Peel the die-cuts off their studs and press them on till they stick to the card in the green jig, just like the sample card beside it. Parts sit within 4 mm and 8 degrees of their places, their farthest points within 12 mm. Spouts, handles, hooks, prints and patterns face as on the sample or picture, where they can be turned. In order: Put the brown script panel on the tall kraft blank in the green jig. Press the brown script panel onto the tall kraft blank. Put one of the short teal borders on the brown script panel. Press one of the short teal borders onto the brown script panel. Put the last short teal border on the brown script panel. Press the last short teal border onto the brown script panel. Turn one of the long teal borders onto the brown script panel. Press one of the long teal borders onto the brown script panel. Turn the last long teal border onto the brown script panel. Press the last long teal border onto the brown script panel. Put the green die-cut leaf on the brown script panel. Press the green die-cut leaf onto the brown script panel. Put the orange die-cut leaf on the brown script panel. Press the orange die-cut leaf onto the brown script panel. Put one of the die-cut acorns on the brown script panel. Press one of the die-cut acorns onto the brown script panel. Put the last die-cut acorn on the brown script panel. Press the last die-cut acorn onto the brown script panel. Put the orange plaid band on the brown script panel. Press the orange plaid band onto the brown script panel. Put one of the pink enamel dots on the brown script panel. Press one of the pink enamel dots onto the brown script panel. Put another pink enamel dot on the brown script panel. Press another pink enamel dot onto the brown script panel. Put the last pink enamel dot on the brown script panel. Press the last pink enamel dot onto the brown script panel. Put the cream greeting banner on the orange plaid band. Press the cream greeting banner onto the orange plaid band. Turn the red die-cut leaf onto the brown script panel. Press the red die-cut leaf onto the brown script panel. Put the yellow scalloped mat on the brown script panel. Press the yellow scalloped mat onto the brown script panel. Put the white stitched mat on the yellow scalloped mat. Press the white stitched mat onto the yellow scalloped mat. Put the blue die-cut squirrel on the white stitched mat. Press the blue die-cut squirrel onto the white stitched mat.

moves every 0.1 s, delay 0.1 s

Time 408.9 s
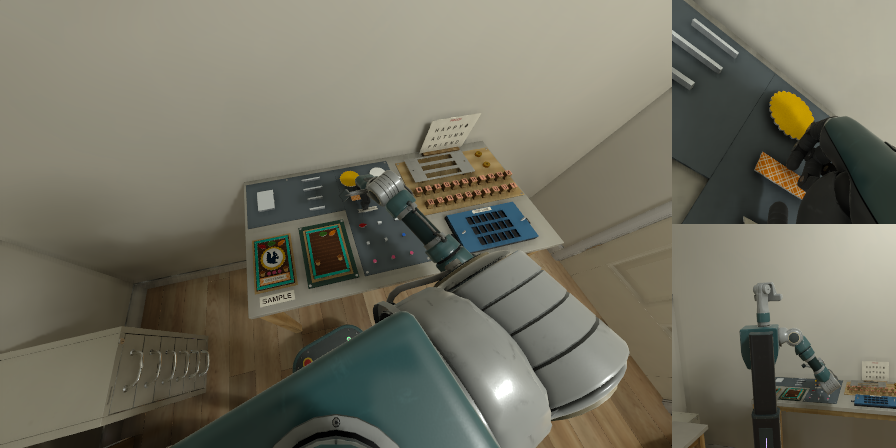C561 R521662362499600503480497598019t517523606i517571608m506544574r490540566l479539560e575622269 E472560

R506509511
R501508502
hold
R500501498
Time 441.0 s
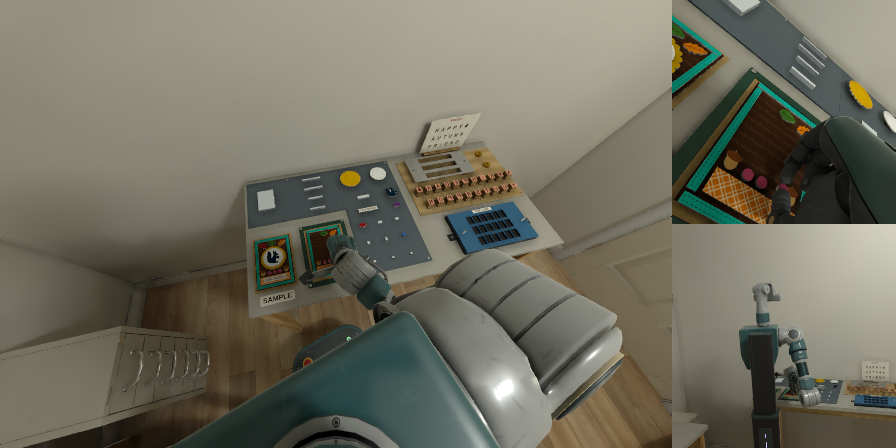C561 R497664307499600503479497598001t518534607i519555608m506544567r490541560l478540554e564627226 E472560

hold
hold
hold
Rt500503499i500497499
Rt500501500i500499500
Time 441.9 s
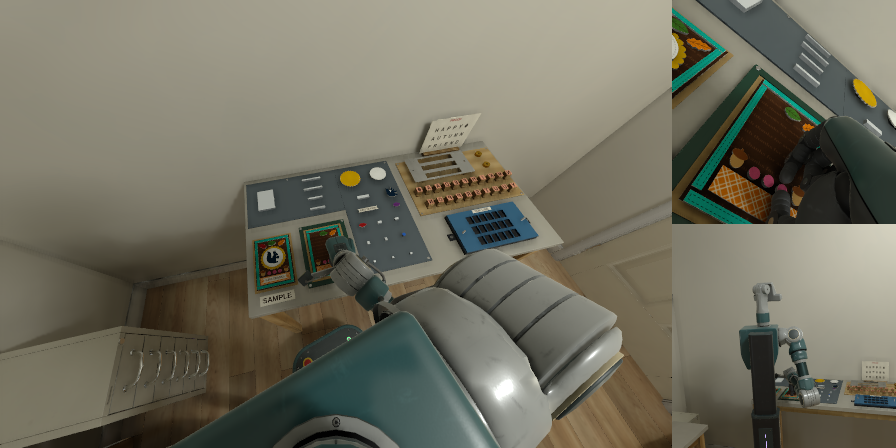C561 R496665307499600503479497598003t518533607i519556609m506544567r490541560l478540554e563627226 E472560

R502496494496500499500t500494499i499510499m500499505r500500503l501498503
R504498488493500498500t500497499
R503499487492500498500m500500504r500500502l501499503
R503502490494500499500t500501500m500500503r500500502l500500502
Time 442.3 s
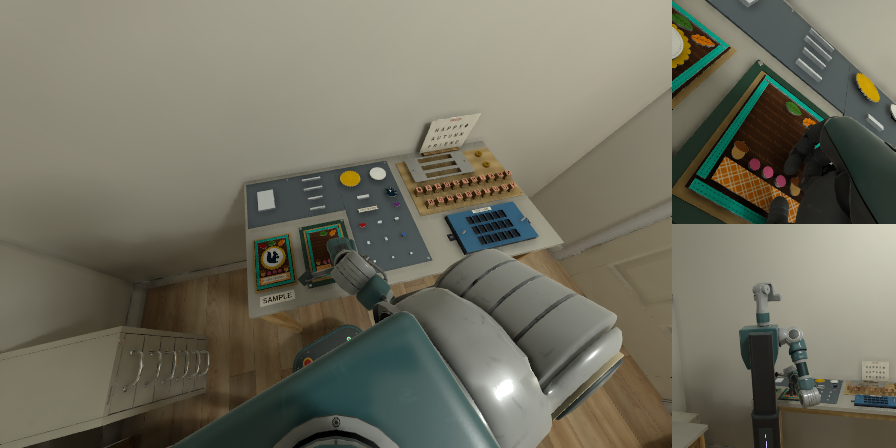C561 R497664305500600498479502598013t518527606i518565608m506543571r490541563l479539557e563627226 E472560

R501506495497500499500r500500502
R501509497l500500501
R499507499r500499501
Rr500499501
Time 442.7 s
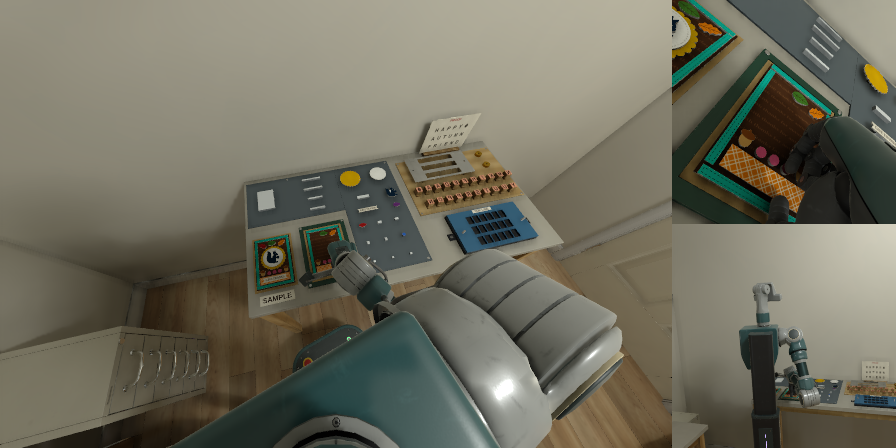C561 R498665302501600493480507598012t518528606i518566607m506543574r490541565l479539559e563627226 E472560

Ri499500502
hold
hold
Ri499501503
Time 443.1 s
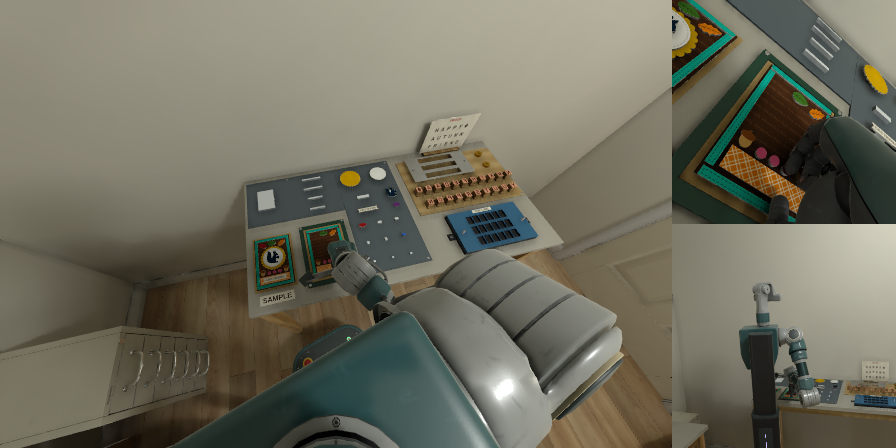C561 R498666303501600494480506598012t518528606i518566606m506543574r490540566l479539559e563627226 E472560

R500501498
R500496498
R503492505
R509489518501500500500
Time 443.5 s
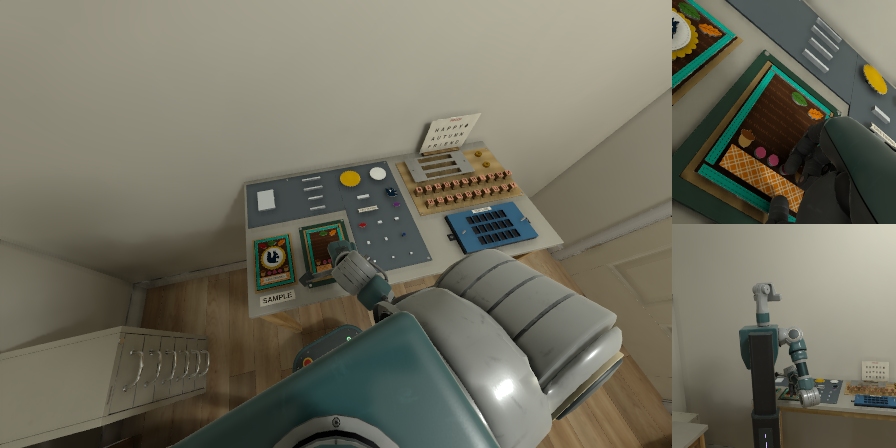C561 R498664302501600493480507598012t518528606i517567609m506543574r490540566l479539559e563627226 E472560

R516489532502500501500i500500499
R521494542503501501500
R523498547504501501500e515498531
R524499549505501500500e516497532
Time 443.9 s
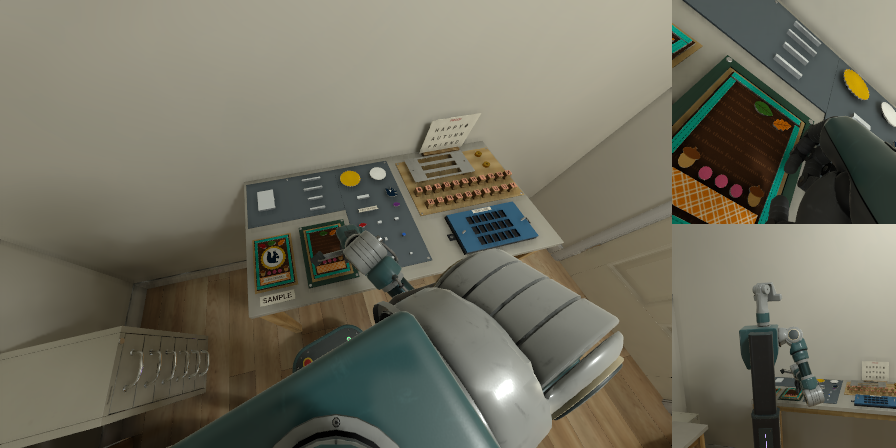C561 R505661315500600496480504598012t518528606i517567608m506543574r490540566l479539559e566628233 E472560

R524499549504501500500
R524499548504501501500
R524500547504501501500
R524500545504501501500
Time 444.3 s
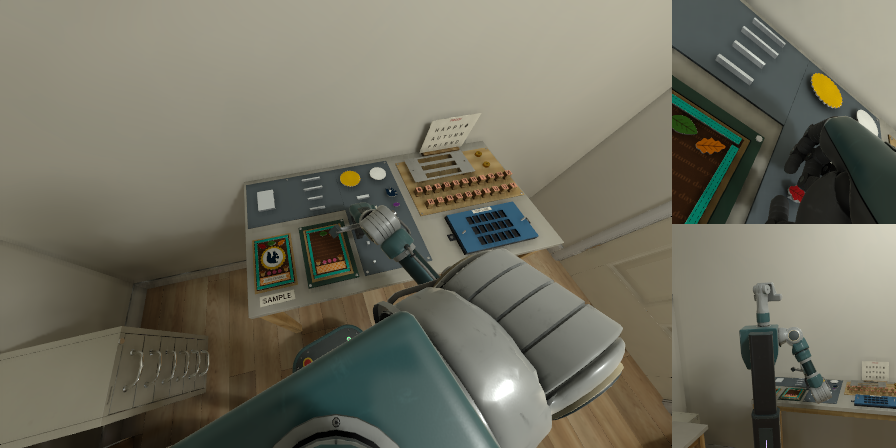C561 R514661333499600500481500598012t518528606i517567608m506543574r490540566l479539559e572627246 E472560

R521502541504500501500
R517504533504500500500
R512507522
R506509511
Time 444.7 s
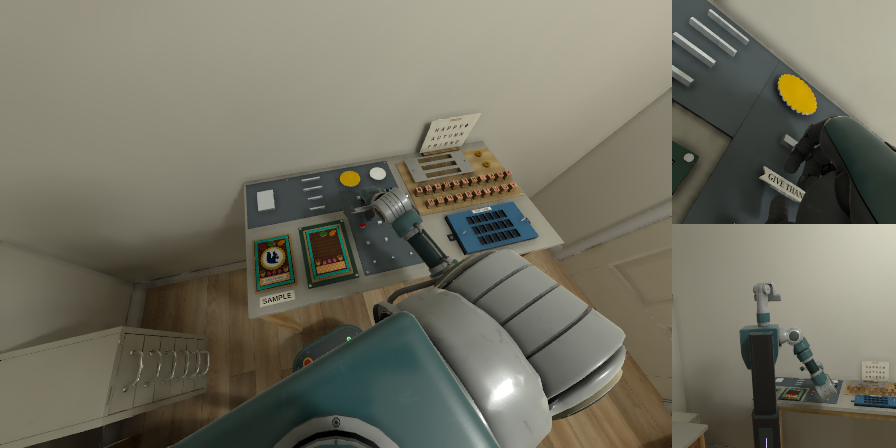C561 R523662351499600506481494598012t518528606i517567608m506543574r490540566l479539559e575625255 E472560

R502509503
hold
hold
hold
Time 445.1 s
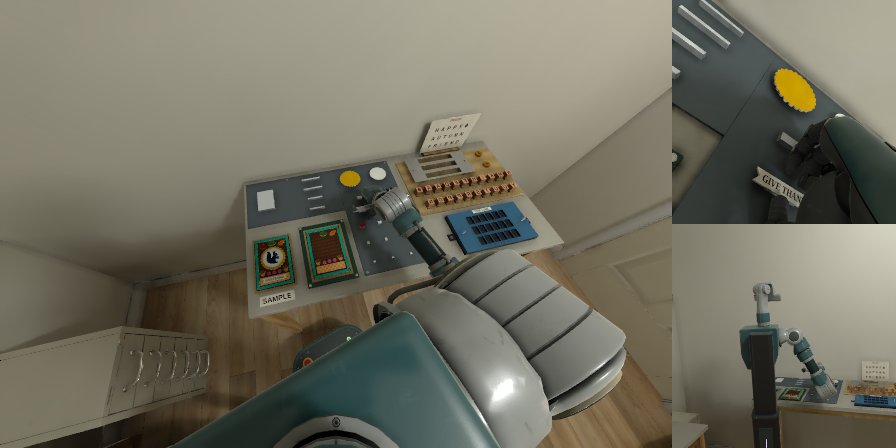C561 R525665353499600506482494598012t518528606i517567608m506543574r490540566l479539559e574625256 E472560

hold
hold
R499499498
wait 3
Rt500505500i501494499
hold
Ri501495500
Ri501495500
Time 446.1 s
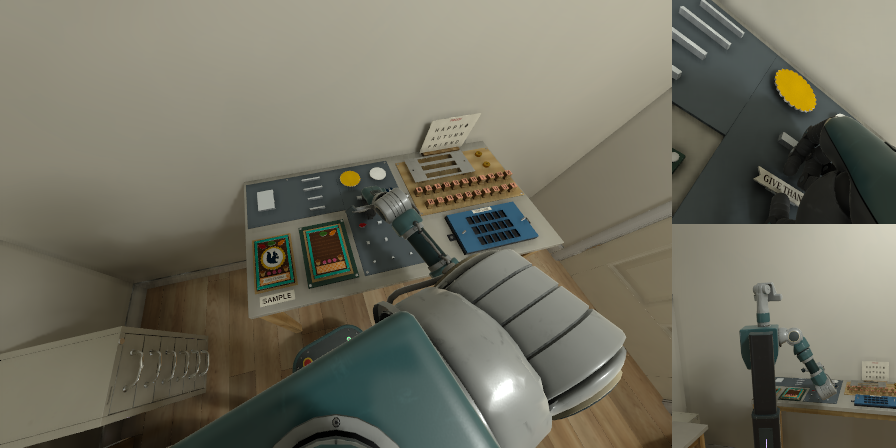C561 R525665352499600506482494598007t518531606i518562608m506543574r490540566l479539559e574625256 E472560

Rt500499500i500495500
Rt500496500i500495500
Ri500495500
Rt500499500i500499500
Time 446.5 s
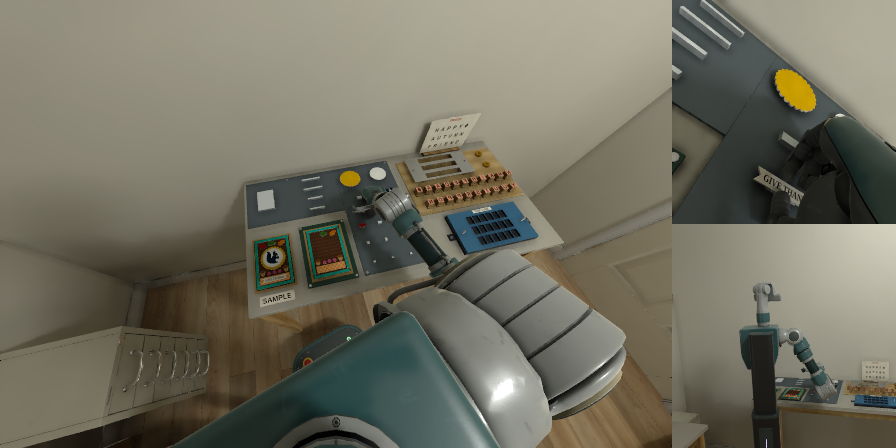C561 R525665352499600506482494598004t518531606i518557608m506543574r490540566l479539559e574625256 E472560

Rt500504499i500498498m500500499r500500499l500500499
Rm500500497r500500497l501501498
Rl501500497
Rt500502499i500497499m500500497r500500497l501500497
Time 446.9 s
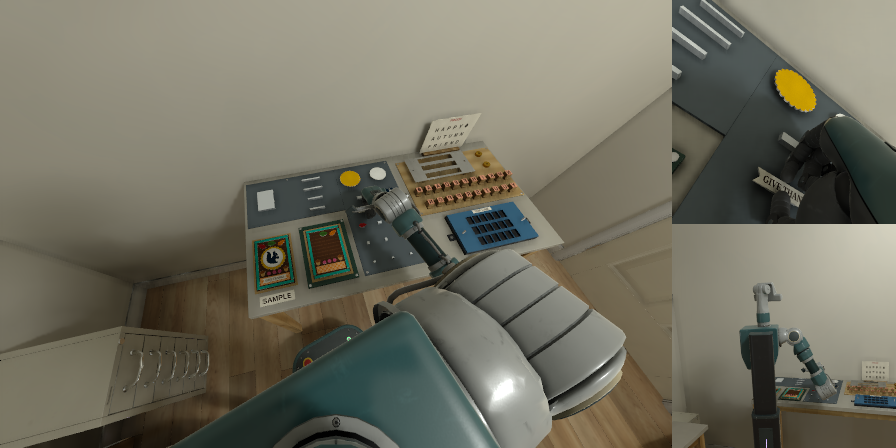C561 R525665352499600506482494598003t518532606i519556608m506543573r490540565l479539558e574625256 E472560

R500498499m500500497r500501497l500500498
R500497499500500501500m500500497l500501498
R500494499
R499491499
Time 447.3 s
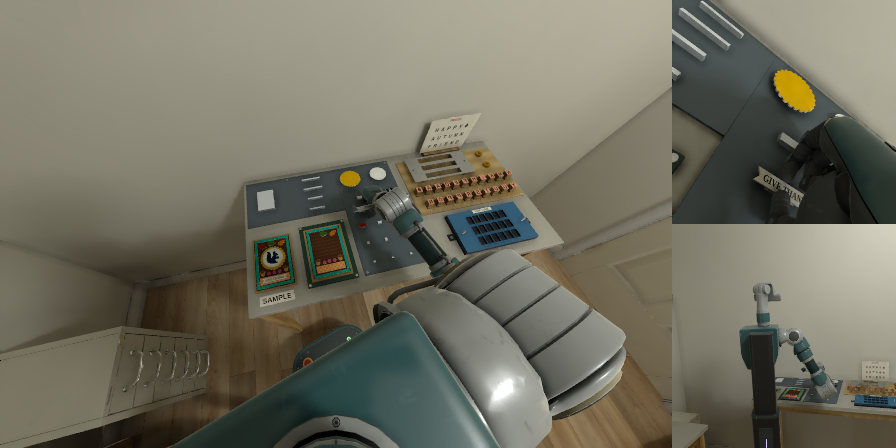C561 R525664352498600506482494598002t518533606i518557608m507544569r490541561l479540555e575625256 E472560

R499491499
hold
R500498499
hold
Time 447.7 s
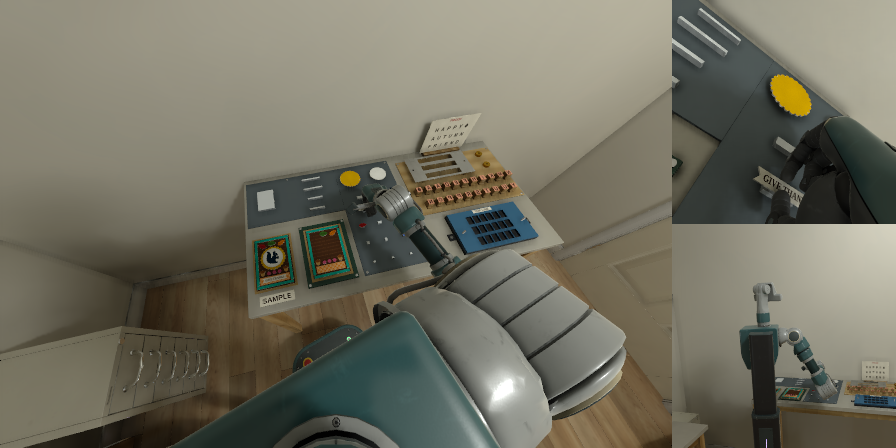C561 R524662352498600506482494598002t518533606i518557608m507544568r490541560l479540555e575624256 E472560

R500499499
R499499497
R493497489
R486495477501500500500
R478495465
R474497457
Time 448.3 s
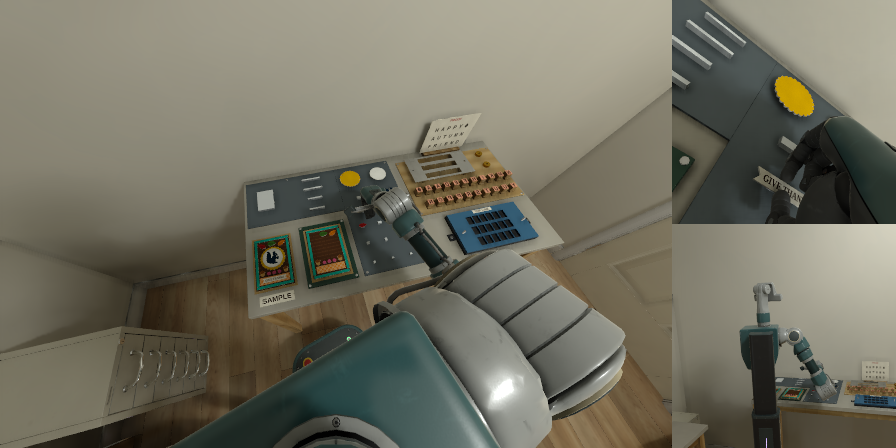C561 R522661348498600506482493598002t518533606i518557608m507544568r490541560l479540555e574625253 E472560

R471499453501499500500
R471500452
R472500452
R472500453501500500500e486500464
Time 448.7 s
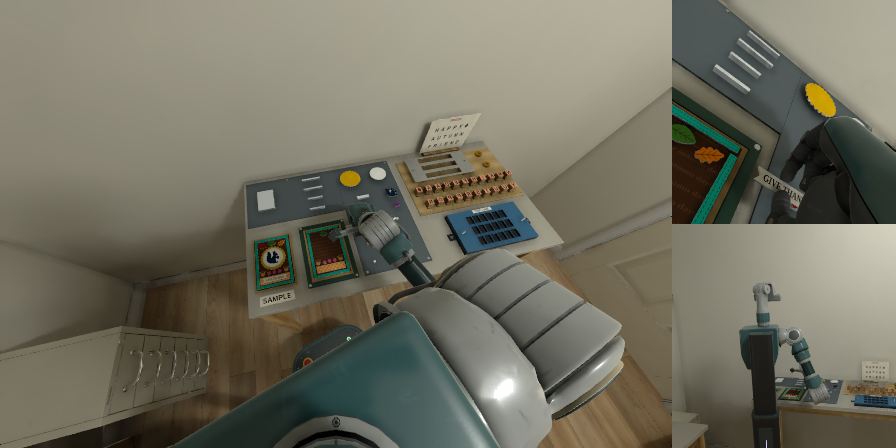C561 R513660334498600508481492598002t518533606i518557608m507544568r490541560l479540555e569627240 E472560

R471500454
R472501454e492496470
R474502458500499500500e499494479
R478504463e505494488
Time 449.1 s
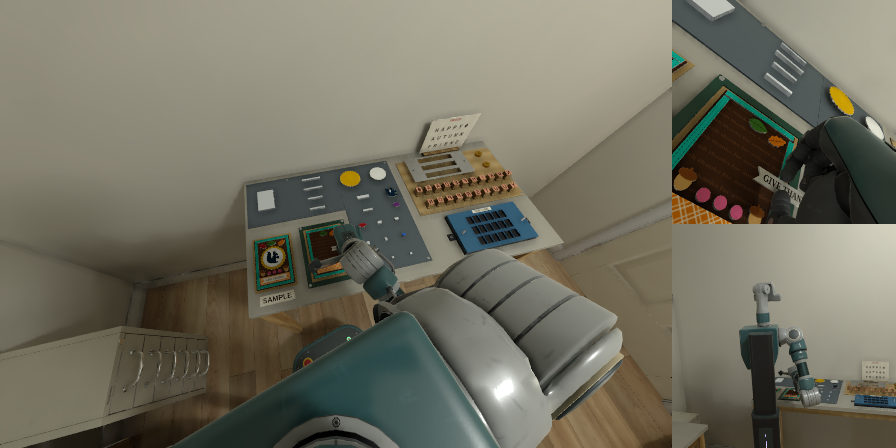C561 R500660313498600509481491598002t518533606i518557608m507544568r490541560l479540555e564627226 E472560

R483507473e507495496
R489511482500500500500e505497497
R494511492e503498498
R497509497e501500498
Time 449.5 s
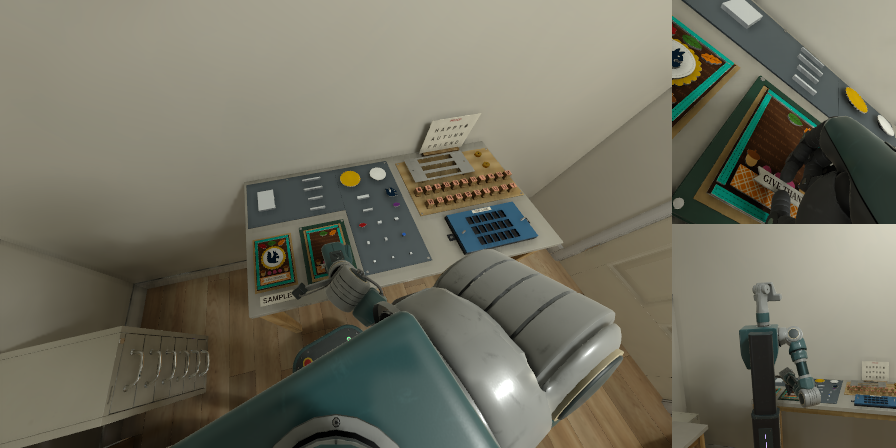C561 R493663302498600509480490598002t518533606i518557608m507544568r490541560l479540555e565625223 E472560

hold
R499502500
hold
hold
hold
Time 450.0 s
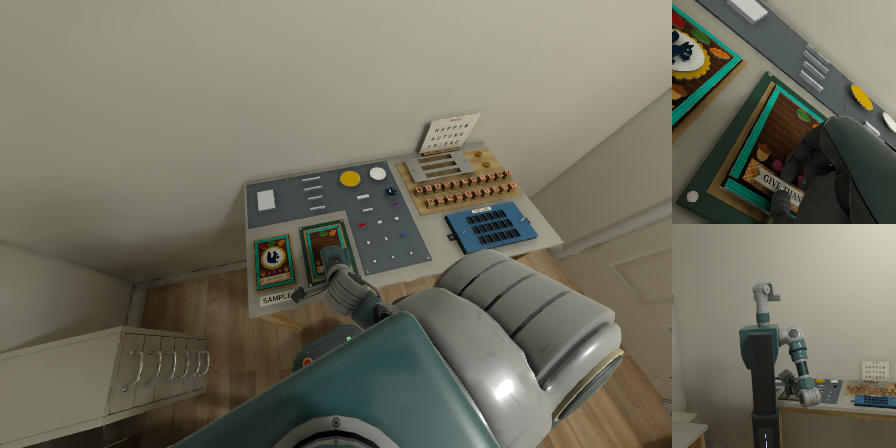C561 R493665301498600509480490598002t518533606i518557608m507544568r490541560l479540555e565625222 E472560

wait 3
R500500500
hold
hold
R499500500
hold
Rt500501500i501498499
Rt500499500i500499500
Ri500501500
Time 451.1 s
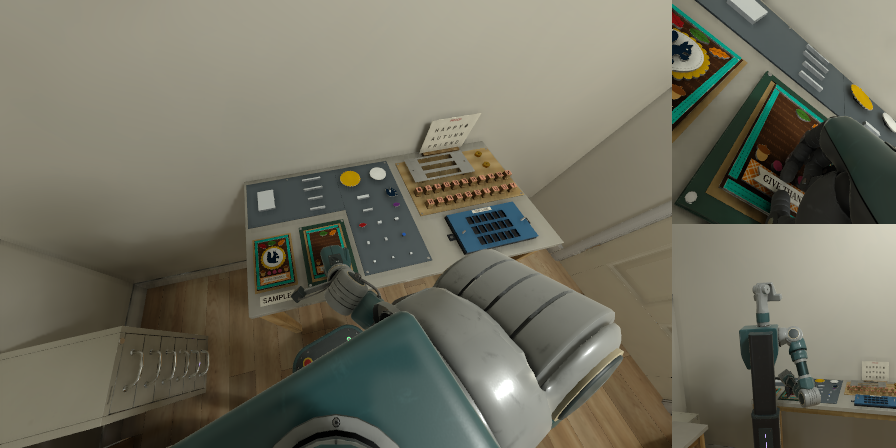C561 R493665301498600509480490598002t518533607i519557608m507544568r490541560l479540555e565625223 E472560

R499499500t500498500i499502500
R499498500t500497500i499505500m500500501r500500501l500500501
R499495500t499492500i499511500m500500502r500500502l500500502
R501495496497500500500t499495500m500500504r500499503
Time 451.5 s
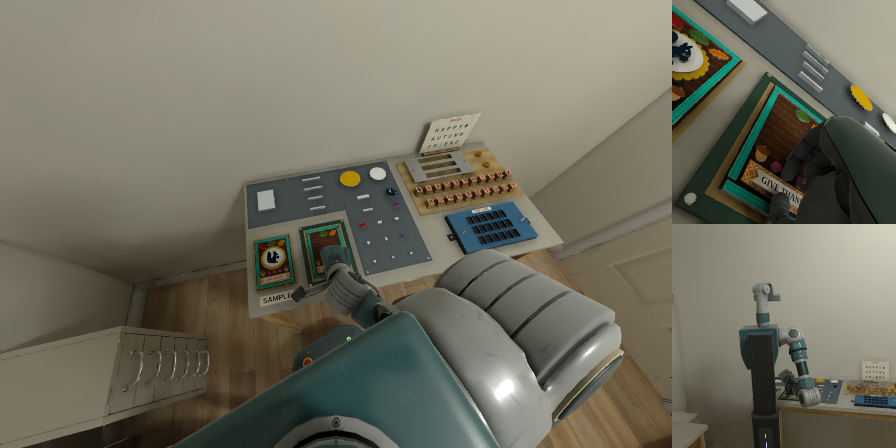C561 R493665301498600509480490598005t518531607i518559608m507544568r490541561l479540555e565625223 E472560

R505496490491500498500m500500504r500499503l500500502
R507499488488500497500t500501500m500500504r500499503l500500502
R507501489489500497500r500500502
R504505493492500498500r500500502
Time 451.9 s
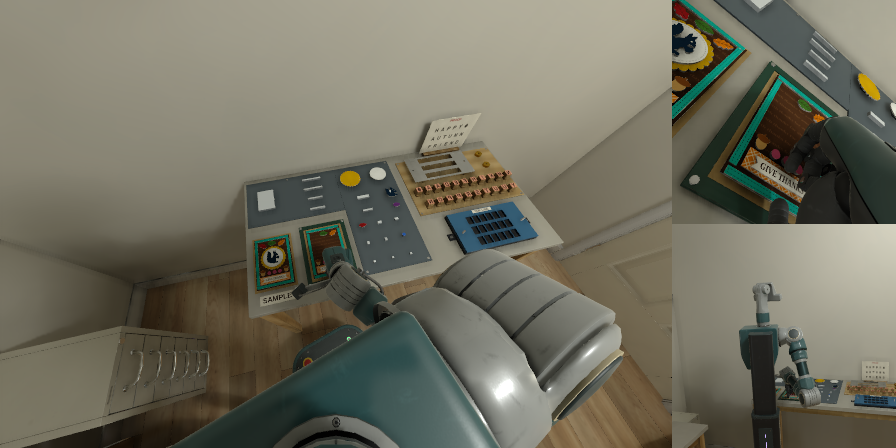C561 R495664298500600498480502598015t517526607i517568608m507543573r490540565l478540558e565626224 E472560

R501508496l500500501
R500508499
R499506498
Ri500500501l501499501
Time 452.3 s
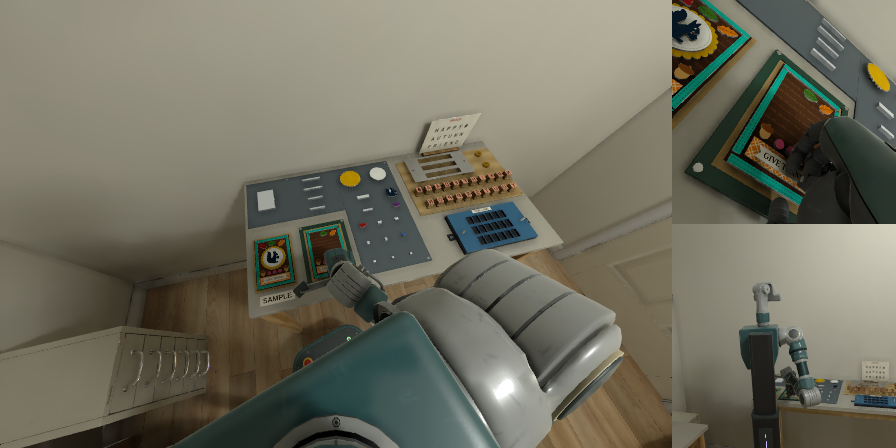C561 R496665297501600493480507598014t517526606i518567607m507543574r490540566l478540559e565626224 E472560

hold
Ri499500502
R500504498
R500499498i499501502
R501494500i499501502
R507490511500500500500
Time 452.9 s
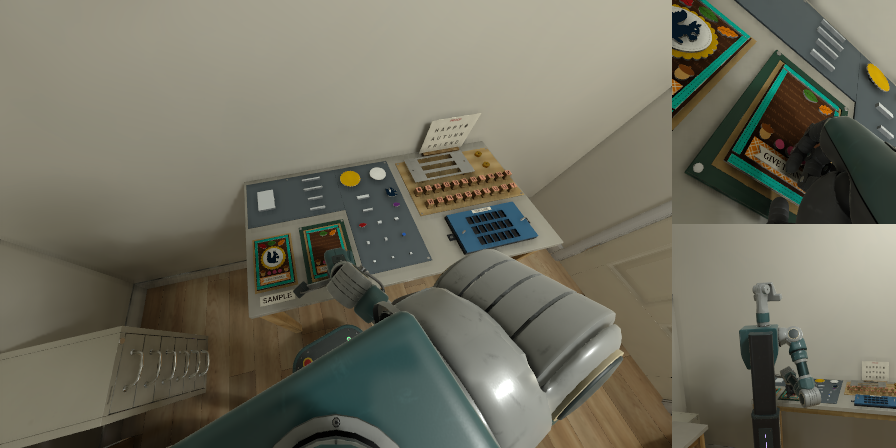C561 R496665296501600493480507598014t517527606i517567607m507543574r490540566l479539560e565626224 E472560

R514489525502500500500
R521492538504500501500i500499499e518499527
R525496545504500501500e522496531
R528499549505500501500
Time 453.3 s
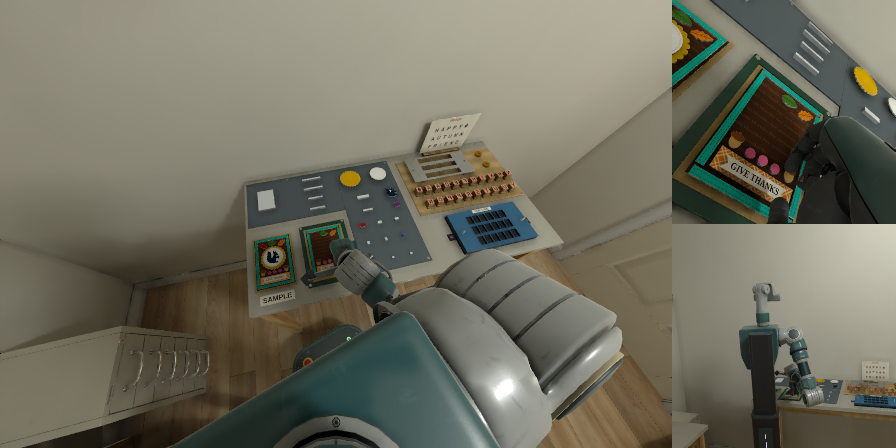C561 R501661305500600495480505598014t517527606i517568608m507543574r490540566l479539560e568626230 E472560

R528500549505499501500
R527500547505499501500
R526500544504500501500
R522503537504500501500
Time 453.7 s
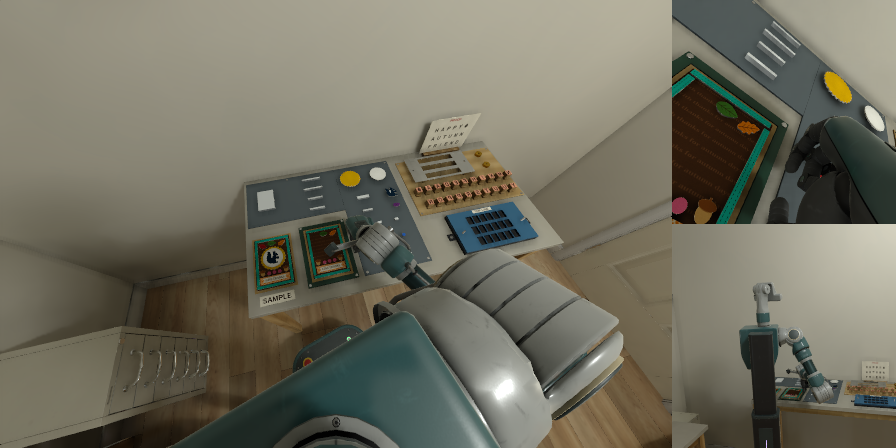C561 R512661324499600502479498598014t517526606i517567608m507543574r490540566l479539560e577623241 E472560

R517505529504500500500
R510509517
R504510508
R500507501
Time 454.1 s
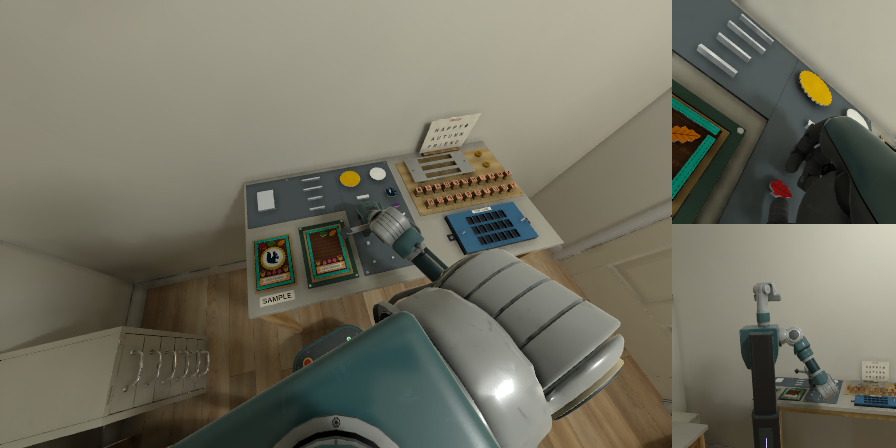C561 R520663336498600506479494598014t517526606i517567608m507543574r490540566l479539560e580621247 E472560

hold
hold
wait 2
Rt500505500i500495500
hold
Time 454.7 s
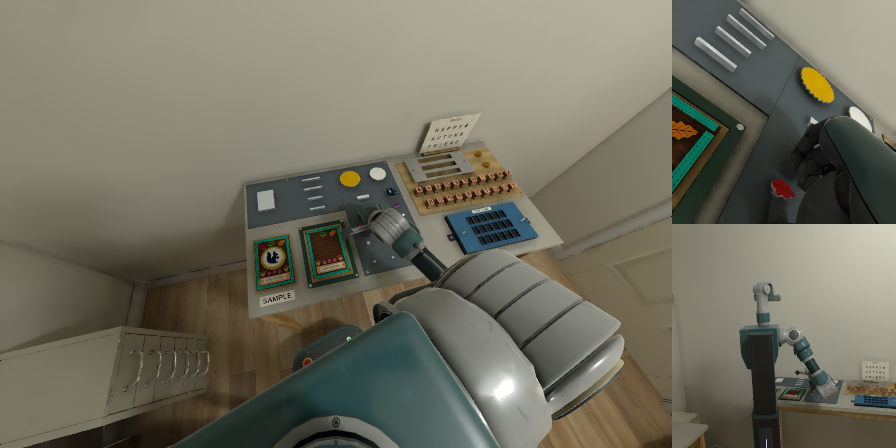C561 R520665337499600506479494598014t517526606i517567608m507543574r490540566l479539560e580622247 E472560

Ri500495500
Ri501495500
Rt500501500i500495500
Rt500497500i501495500
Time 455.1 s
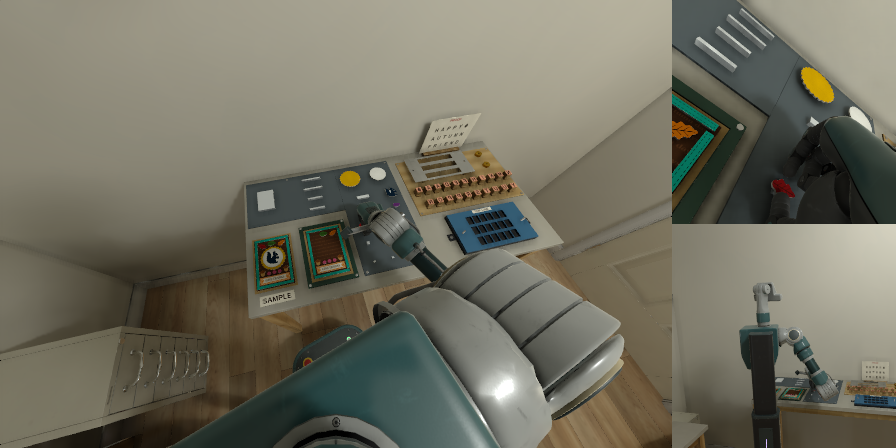C561 R520665337499600506479494598006t517531607i518562608m507543574r490540566l479539560e580622247 E472560

Ri500495500
Ri501495500
Rt500501499i500499499
Rt501504499i501498498m500500498r500501498l500500498
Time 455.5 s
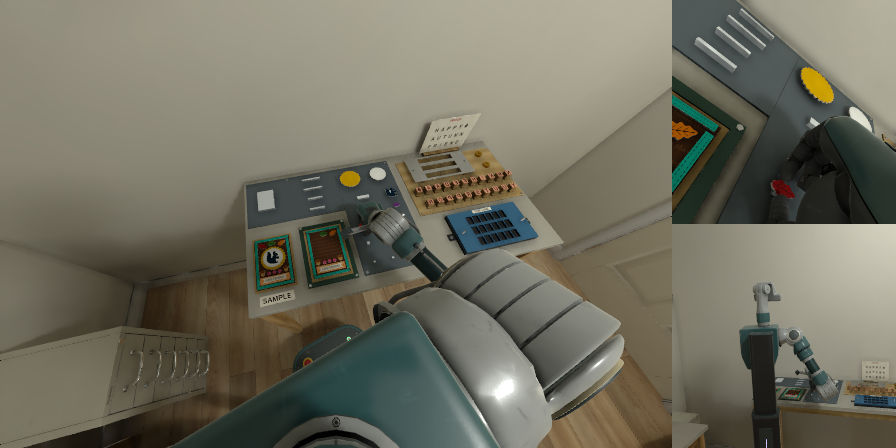C561 R520665337498600506479494598006t517529607i518557609m507543574r490540566l479539560e580622247 E472560

Rm500500497r500500497l500500497
Ri500498499m500500497r500500497
Rt500502499i500497499m500500497r500500497l500500497
Rm500500497r500500497l500501498
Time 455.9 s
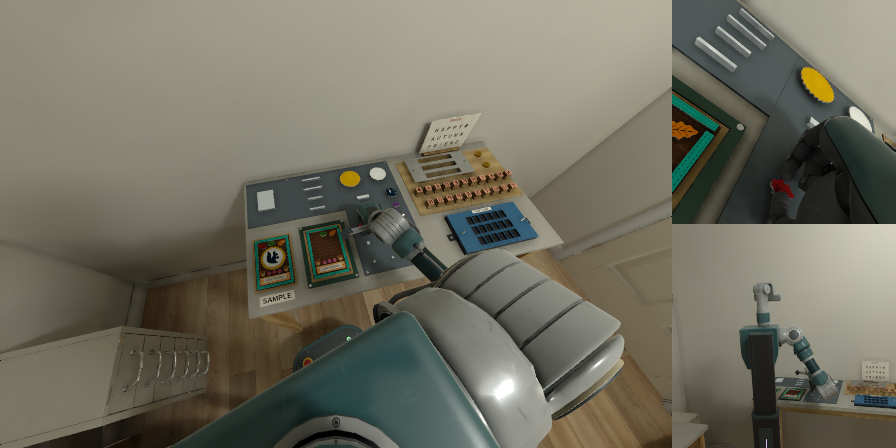C561 R520665337499600506479494598004t518531606i519557608m507543571r490540564l479539557e580622247 E472560

Ri501496498m500500497r500501498
R499497500r500501498l500501499
R499494500
R499490500
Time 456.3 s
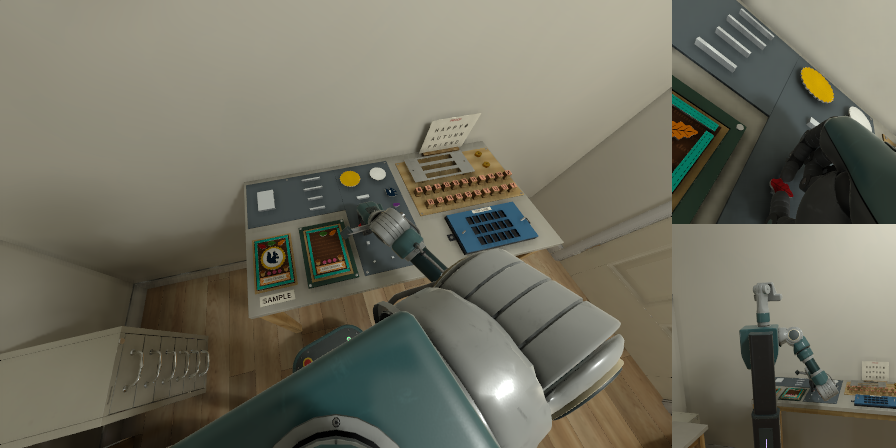C561 R520665337499600506479494598004t518532606i519557608m507544568r490541561l478540555e580622247 E472560

R500491499
hold
hold
R499500499500500501500
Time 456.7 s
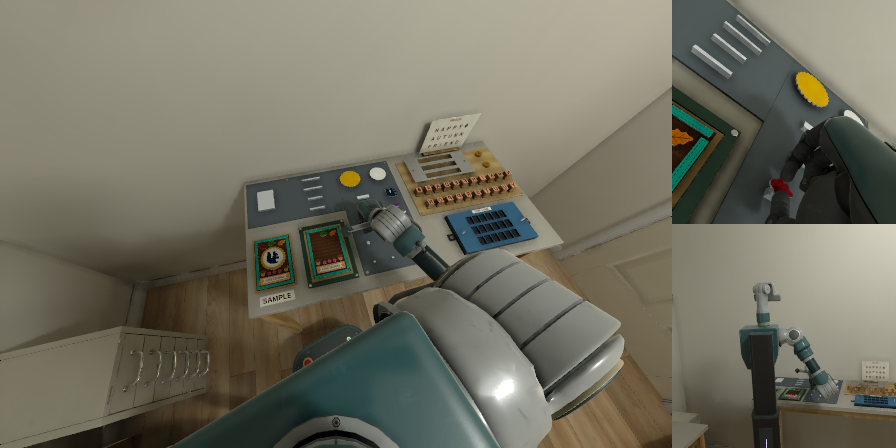C561 R520662337499600506479494598004t518532606i519557608m507543568r490541560l478540555e580621248 E472560

hold
hold
R497497499500495499500
R494495498500490499500
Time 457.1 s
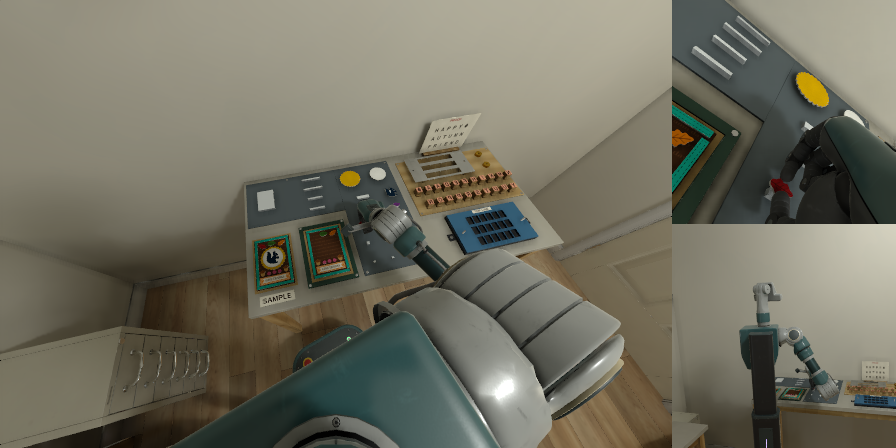C561 R520662337498600506479494598004t518532606i519557608m507543568r490541560l478540555e580621248 E472560

R491495498500484499500
R489497497500482500500
R489499497499480500500
R489499497499480500500
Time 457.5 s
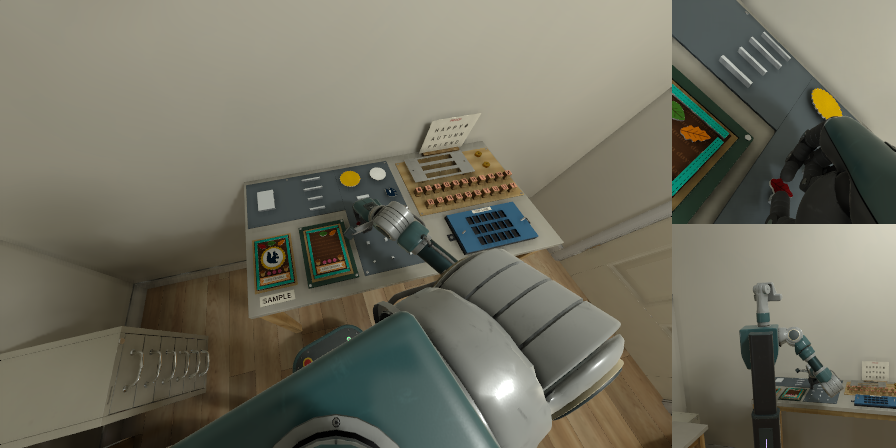C561 R517661336498600506461494592004t518532606i519557608m507543568r490541560l478540555e586617253 E472560

R489500497499480500500
R489500497500480500500
R488500496500480500500
R488499496500480500500
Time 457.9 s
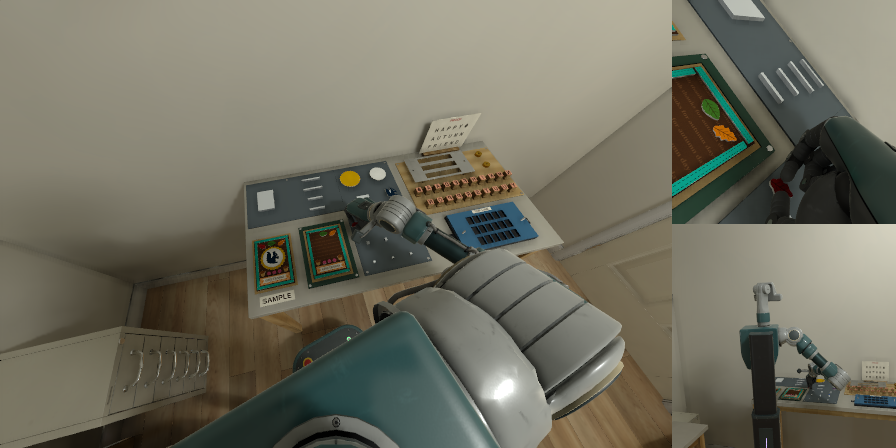C561 R512661335497600504437495578004t518532606i519557608m507543568r490541560l478540555e593609262 E472560

R489500496499480500500
R489499497499479500500
R489499497499480500500
R488499496500480500500
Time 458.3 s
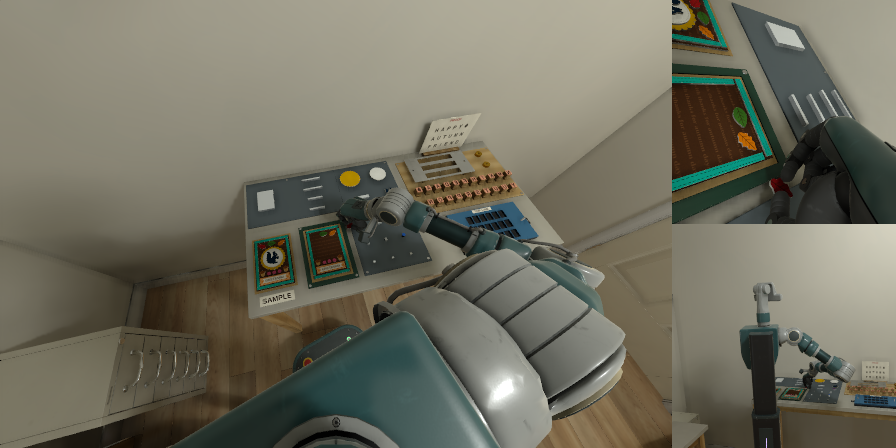C561 R508661334496600502418496557004t518532606i519557608m507543568r490541560l478540555e596601273 E472560

R488500495500480500500
R488500496500480500500
R489499496500480500500
R489499496500480500500
